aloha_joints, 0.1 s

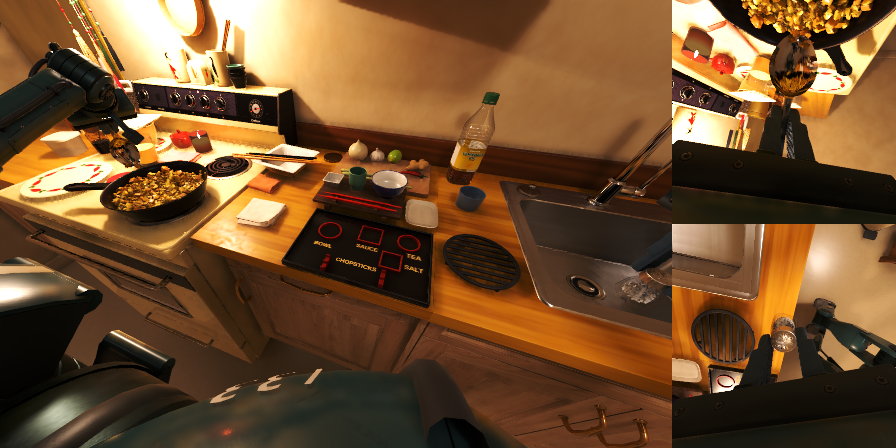R joints 139 60 -125 110 -66 90 108, 404 -299 187, 1 0 -100, -91 -42 -1, 28. L joints 87 84 -70 79 40 -78 -120, 449 742 229, 31 75 -59, -93 38 -1, 8. Torso joints 403. Base. Head 20 42. Camera 108 29 422, 70 25 -67, 34 -94 0
[1.521, 1.471, -1.227, 1.372, 0.693, -1.362, -2.093, 0.07, 2.426, 1.052, -2.188, 1.922, -1.158, 1.577, 1.883, 0.25, 0.403, 0.000, 0.000, 0.000, 0.350, 0.734]

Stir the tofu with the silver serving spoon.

[1.458, 1.445, -1.262, 1.301, 0.613, -1.188, -2.039, 0.00, 2.426, 1.053, -2.188, 1.922, -1.158, 1.578, 1.883, 0.17, 0.403, 0.000, 0.000, 0.000, 0.350, 0.734]
